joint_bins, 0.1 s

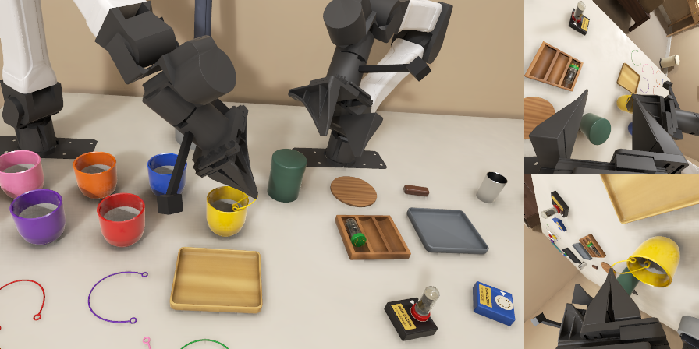R joints 53 5 120 15 62 -99, 294 75 92, -3 74 -68, -32 -65 -69, 0. L joints 49 -65 148 53 107 -120, 249 211 161, 66 -32 -68, 10 -86 51, 75. Camera 738 -11 455, -79 17 -59, 12 98 13

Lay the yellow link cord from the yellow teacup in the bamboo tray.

130 125 124 134 135 139 0 128 128 128 128 128 128 255
